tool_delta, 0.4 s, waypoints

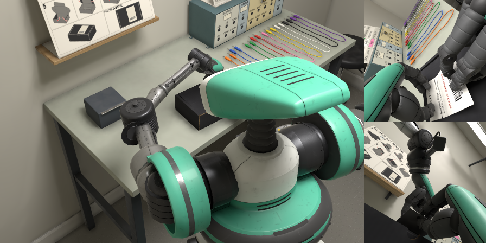R 147 911 1130, -59 27 76, -16 -96 21, 0, tips 15 40 124, 24 51 126, 6 51 126, -10 43 56, -22 42 51. L 100 923 1201, -19 95 25, -68 6 -73, 26, tips 14 -28 123, 23 -69 125, 6 -70 125, -10 -41 60, -21 -40 54. Base. Camera 1862, 0 68 73, 100 0 0

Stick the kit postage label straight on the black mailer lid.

R499502500500500500500t500498500i500502500m500502500r500499500l500500500 L502502509498500499508t501505501i501498501m500499500r500500503l500500503 B500500500
